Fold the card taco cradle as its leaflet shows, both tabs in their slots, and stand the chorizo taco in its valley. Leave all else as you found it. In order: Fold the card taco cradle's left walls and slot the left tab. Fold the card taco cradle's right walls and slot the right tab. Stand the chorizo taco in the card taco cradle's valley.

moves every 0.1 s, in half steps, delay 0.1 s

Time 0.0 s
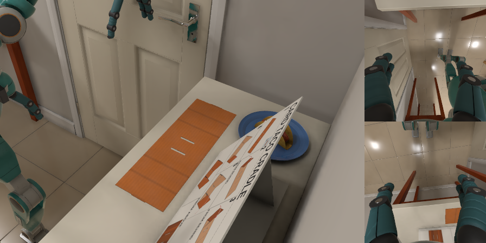C543 R402639387500600500559500581126t500425646i512574647m488574647e361591326 L463614470499600500442500419126t500575645i512426647m488426647e413570523

hold
B504501500
B514504500
B527508500
B540511500
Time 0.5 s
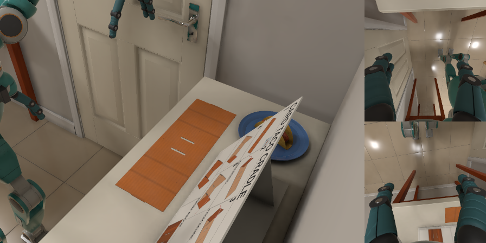C543 R405639386501600499559500581126t500425646i512574647m488574647e364591325 L466614470500600500442500419126t500575645i512426647m488426647e415570522

B549514500
B555516500
B557517500
B556516500
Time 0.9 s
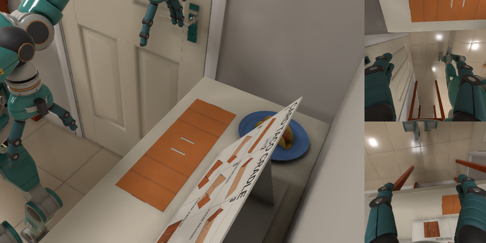C543 R428639378500600500559500581126t500425646i512574647m488574647e384591318 L489614461499600500442500419126t500575645i512426647m488426647e435570515

B551514500
B543512500
B532510500
B520506500
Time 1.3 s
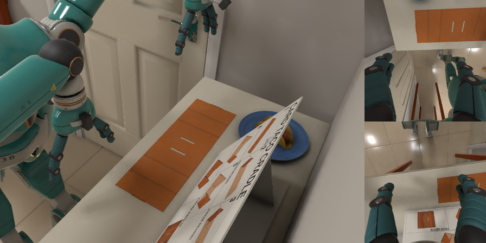C543 R450640370500600500559500581126t500425646i512574647m488574647e406591310 L511615453499600500442500419126t500575645i512426647m488426647e458570507

hold
hold
hold
hold
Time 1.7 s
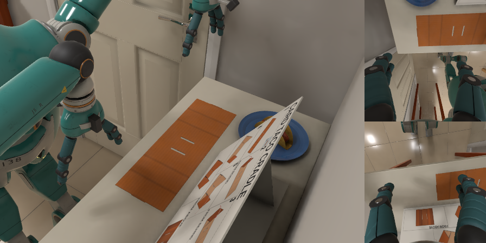C543 R452639370500600500559500581126t500425646i512574647m488574647e411591308 L513614453499600500442500419126t500575645i512426647m488426647e463570505

hold
hold
hold
hold
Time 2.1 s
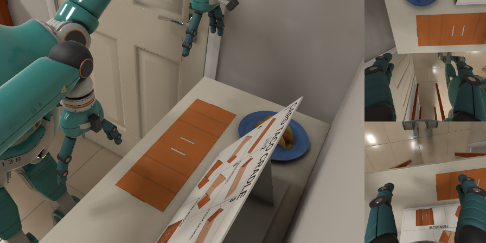C543 R452640370500600500559500581126t500425646i512574647m488574647e411591308 L513614453499600500442500419126t500575645i512426647m488426647e463570505

hold
hold
hold
hold
hold
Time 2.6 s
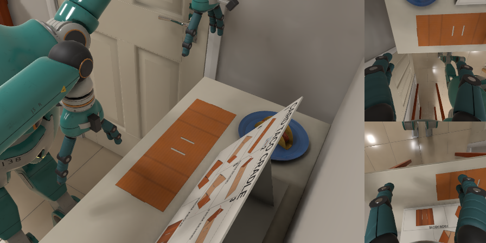C543 R452639370500600500559500581126t500425646i512574647m488574647e411591308 L513614453499600500442500419126t500575645i512426647m488426647e463570505

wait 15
R514504508500498500500t500505500i500495500m500495500 L502518501497498501500t500495500i500505500m500505500
R531510519t500512500i500488500m500488500 L505540504t500488500i500512500m500512500
R546514530500498500500t500511500i500489500m500489500 L510560506497498501500t500488500i500512500m500512500
R557516536500496500500t500510499i500490499m500490499 L512572507497496503500t500490500i500511500m500511500
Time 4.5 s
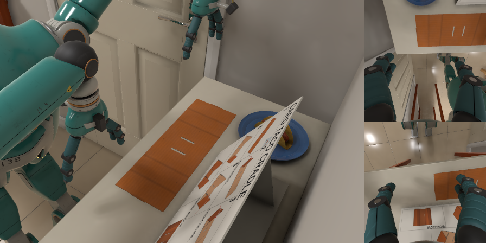C543 R455640371500600500558500582120t500431646i512568647m488568647e414592311 L513619453499600499443498418120t500569646i512432647m488432647e464573507

R561520540500496500500t500507499i500490499m500490499 L512580507497496503500t500493500i500511500m500511500
R565522541500496500500t500506500i500489500m500489500 L512582507497496501500t500495500i500511500m500511500
R566524540501496498500t500506500i500495500m500495500 L512584507497496501500t500495500i500511500m500511500
R562530538t500506500i500494500m500494500 L510584506496496500500t500494500i500511498m500511498
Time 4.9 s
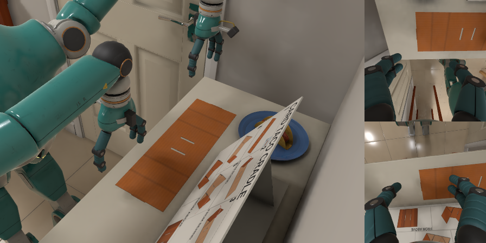C543 R469645380499600500556501583095t500442645i512554646m488554646e423595323 L516636454497600497445496417095t500558646i512446647m488446647e466579510

R554544533499498497500t500507500e527520552 L509586506496498500500t500492499i500511493m500511493
R541556527501496498500t500503501i500493500m500493500e522524541 L507582505497498501500t500492500i500512488m500512488
R524556516501496498500t500499500i500498500m500498500 L505570504497496501500t500491498i500512486m500512486
R507548503501496498500t500502500 L502554501496496500500t500491494i500504493m500504493
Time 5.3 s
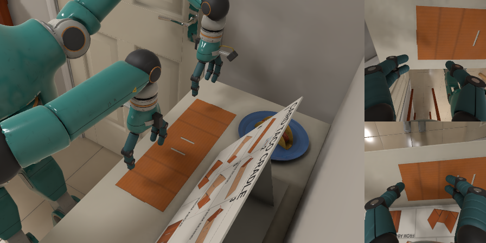C543 R481654387500600500553500585082t500449646i512548646m488548646e429600334 L518655456496600494447493416071t500550646i512462640m488462640e468582511

R501532498t500508500i500494500m500494500 L500534500496496500500t500491491i500503495m500503495
R498518499500498500500t500503500i500501500m500501500 L500520500497498501500t500490488
R499508502500498500500 Lt500490492i500501499m500501499
Lt500490500i500506498m500506498
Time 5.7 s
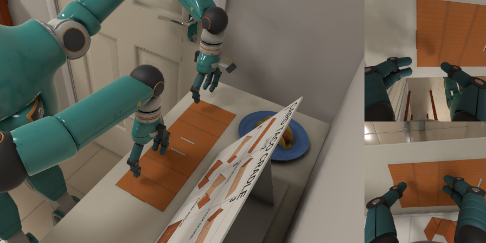C543 R482662388500600500552500586075t500453646i512544646m488544646e430605334 L518663456495600492449490415052t500538637i512468631m488468631e470584511

Lt500501501i500501500m500501500
Lt500500497
R500502500 Lt500497496i500503499m500503499
R497512501 Lt500500497i500498500m500498500
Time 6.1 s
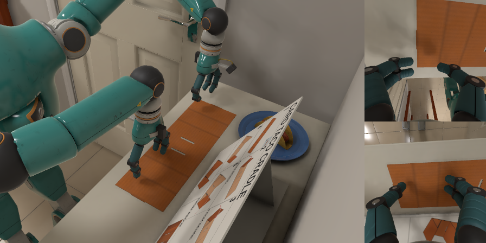C543 R482662388500600500551500586079t500451646i512547646m488547646e430605334 L518664456495600491449490415044t500532634i512471631m488471631e470584511

R497520503 Lt500501498i500498500m500498500
R497522503
R497522503
R499520502
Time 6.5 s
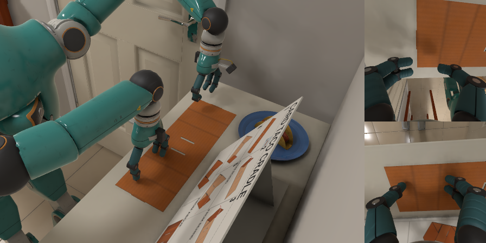C543 R481665388500600500551500586079t500451646i512547646m488547646e430607334 L518664456495600491449490415045t500532630i512470630m488470630e470584511

R500514500
hold
hold
R500512500 L501502498
Ri500501501m500501501 L503506499
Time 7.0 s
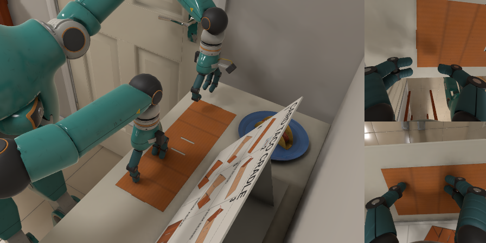C543 R481667389500600500551500586079t500451646i512547646m488547646e430608334 L518663456495600491449490415046t500532630i512469630m488469630e470584511

Ri500502501m500502501 L505508498499500502500
L508510497
L507510499
R500514500 L505510498
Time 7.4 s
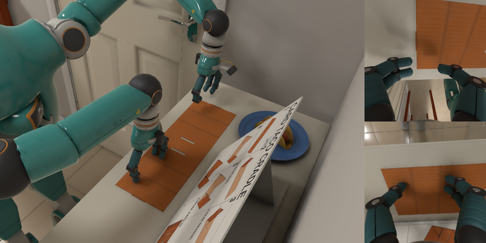C543 R481667389501600501551499586079t500451646i512547647m488547647e430608334 L519665455494599491449489415046t500532630i512469630m488469630e471586511

L505510498
R500512500i500503500m500503500 L505510498
Rt500499500 L506510496
L505508498
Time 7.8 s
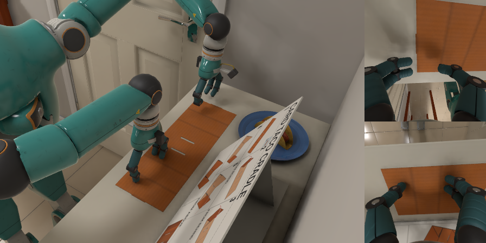C543 R481667389501600501551499586079t500451646i512547647m488547647e430608334 L519667455494599491449490415046t500532630i512469630m488469630e473588511

L504508500
L502510501
Ri500504500m500504500 L502510501
L500508500
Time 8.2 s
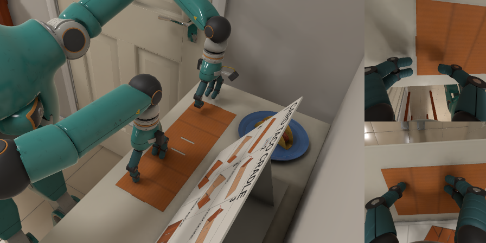C543 R481667389501600501551499586079t500451645i512547647m488547647e430608334 L520669454494599491449489415046t500532630i512469630m488469630e473590511

L500510500
L502510501
L503510499
Ri500504500 L503510499
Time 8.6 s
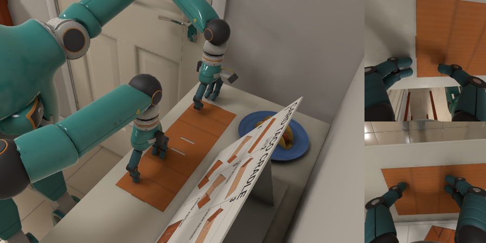C543 R481667389501600501551499586079t500451645i512547647m488548647e430608334 L520671455494599491449489415046t500532630i512469630m488469630e474591512

Rm500504500 L502510501
L502510501
Ri500504500 L500508500
L500500500
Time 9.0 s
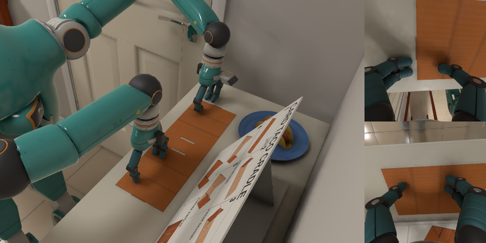C543 R481667389501600500551499586080t500451645i512548646m488548646e430608334 L520673455494599491449490415045t500532630i512469630m488470630e474592512

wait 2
Rt500498500
Ri500502501 Lm500500501
hold
L501502498
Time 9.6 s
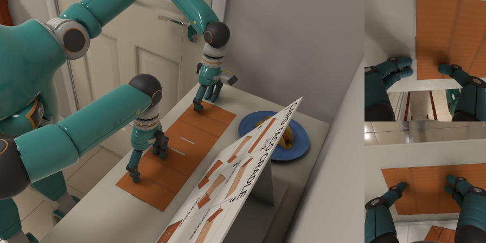C543 R481667389501600500551499586081t500451645i512549647m488549646e430608334 L520673455494599491449490415046t500532630i512469630m488469630e474591512

L498502495
Ri500502500 L497502492
Rt500504500i500498500m500497500 L497502492
Rt500508500i500495500m500493500 L495502491
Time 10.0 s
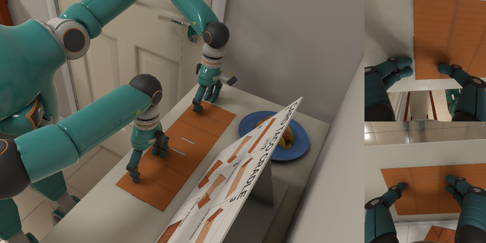C543 R481667389501600501551499586082t500451645i512548647m488551647e430608334 L519673454494599491449490415046t500532630i512469630m488469631e474592512

Rt500511500i500492500m500491500 L495502491
Rt500510500 L497502490
R501512498t500506500i500494500m500495500 L497502490m500499500
Rt500503500i500497500 L502500501500500500500i500502500
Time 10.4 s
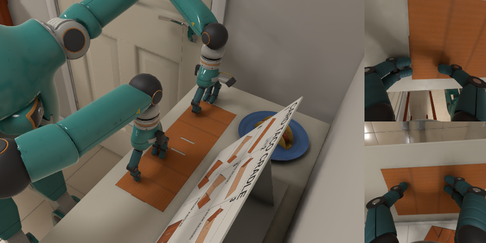C543 R481667389501600500551499586074t500455645i512545646m488546646e430608334 L518673452495599492449490414047t500532630i512467631m488468631e475593512

hold
L502502501i500503500m500501500
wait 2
Rt500501501i500499501m500498501 L500502496
Rt500499501i500500501m500499501 L499500493
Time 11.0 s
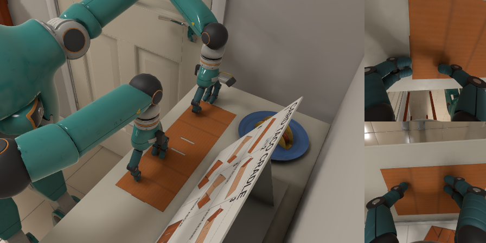C543 R481667389501600500551499586073t500455645i512545646m488546646e430608334 L519673452495599492449490414046t500532630i512468631m488469631e475592512

L499494493i500503500
Rt500498500i500501500m500501500 L498486495i500504499
R499514497t500498500i500502500 L497478492
Rt500497500 L495476491i500506498m500502499
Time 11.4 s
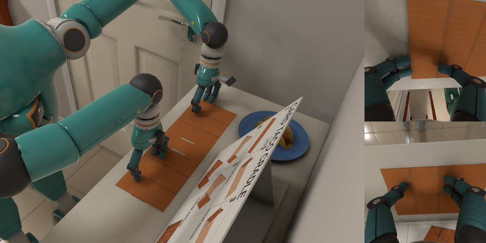C543 R481667389501600500551499586073t500455646i512545647m488546647e430608334 L518671452495600492449490414048t500532630i512466632m488468631e475592511

R499512497 L494476489
L493476486i500508498m500503499
L493480484
L494486487497502501500i500509498m500504499
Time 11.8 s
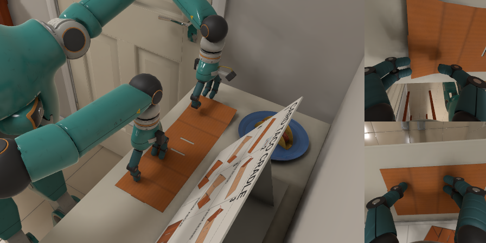C543 R481667389501600500551500586074t500454645i512544646m488545646e430608334 L518666451495600492449490414048t500532630i512466631m488467631e474590511

L503498503495502502500
L511508520492500503500i500509498m500501500
L515524521491500505500i500507498m500499500
L513534516493500506500i500503499
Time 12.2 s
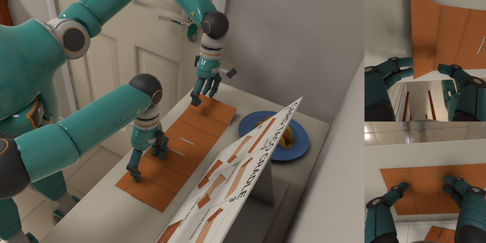C543 R481667389501600500551499586074t500454645i512544646m488545646e430608334 L518665451493599488449487415044t500532630i512472630m488471630e472588511

L507524509497500503500i500496501
R501514498 L503508503i500494501
Li500495501
R501512498
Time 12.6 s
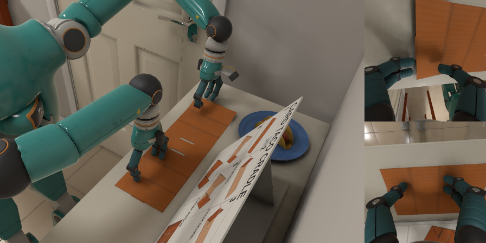C543 R481667389501600500551499586074t500454645i512544646m488545646e430608334 L519669454491599485449483415044t500532630i512472630m488470630e473589512

hold
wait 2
L503500499
hold
hold
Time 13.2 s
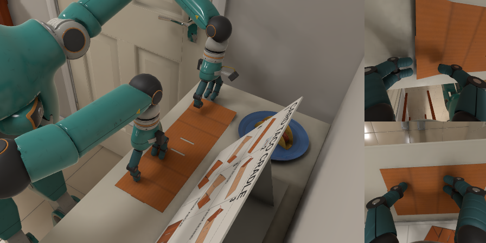C543 R481667389500600500551499586074t500454645i512544646m488545646e430608334 L519669454491599485449483415045t500532630i512470630m488470630e473589512

hold
L499504497
L496506494499500502500
L496506490
L496504490
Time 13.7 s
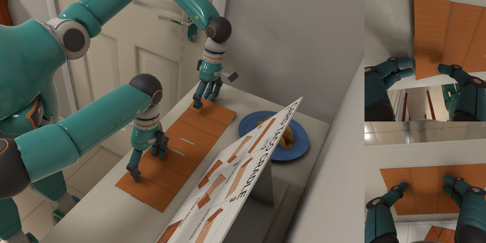C543 R481667389501600500551499586074t500454645i512544646m488545646e430608334 L519670453491598485449483415045t500532630i512470630m488470630e473590512

L497502492
hold
hold
Li500502500
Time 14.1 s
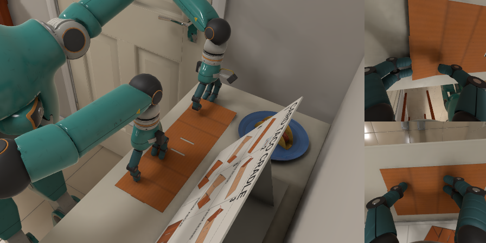C543 R481667389500600500551499586074t500454645i512544646m488545646e430608334 L518670452491598485450483415047t500532630i512467630m488469630e474590512

L501500498
L500488496i500503500
L497474492
L493464486506500496500
L490458481514500493500
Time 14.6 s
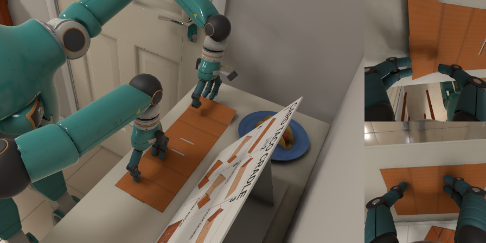C543 R481667389500600500551499586074t500454645i512544646m488545646e430608334 L518666451491599486450483415047t500532630i512468631m488469630e473589511

L486456475517500490500i500504500
R501514498 L483458472519500490500m500501500
L480462468519500490500
L481468466520500489500
